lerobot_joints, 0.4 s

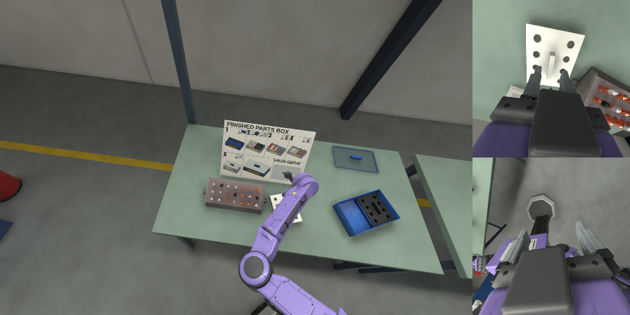R joints 170 41 55 88 34 -158 112, 353 -234 1441, 0 0 -100, 0 -100 0, 94. L joints 134 123 50 99 -75 -114 -93, 294 619 931, -1 0 -100, -91 41 1, 39. Torso joints 834. Base. Camera -107 539 1795, 33 41 -85, 83 -56 5
{"right_j1.pos": 169.8, "right_j2.pos": 40.7, "right_j3.pos": 55.2, "right_j4.pos": 88.3, "right_j5.pos": 34.2, "right_j6.pos": -158.4, "right_j7.pos": 111.5, "right_grip.pos": 100, "left_j1.pos": 133.8, "left_j2.pos": 123.4, "left_j3.pos": 49.8, "left_j4.pos": 99.4, "left_j5.pos": -75.0, "left_j6.pos": -113.6, "left_j7.pos": -92.9, "left_grip.pos": 41, "t1.pos": 834.0, "forward.pos": 0.0, "left.pos": 0.0, "turn_left.pos": 0.0}

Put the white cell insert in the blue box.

{"right_j1.pos": 169.8, "right_j2.pos": 40.7, "right_j3.pos": 55.2, "right_j4.pos": 88.3, "right_j5.pos": 34.3, "right_j6.pos": -158.4, "right_j7.pos": 111.5, "right_grip.pos": 100, "left_j1.pos": 134.2, "left_j2.pos": 123.8, "left_j3.pos": 48.5, "left_j4.pos": 99.2, "left_j5.pos": -76.9, "left_j6.pos": -111.8, "left_j7.pos": -94.2, "left_grip.pos": 38, "t1.pos": 834.0, "forward.pos": 0.1, "left.pos": 0.0, "turn_left.pos": 0.0}
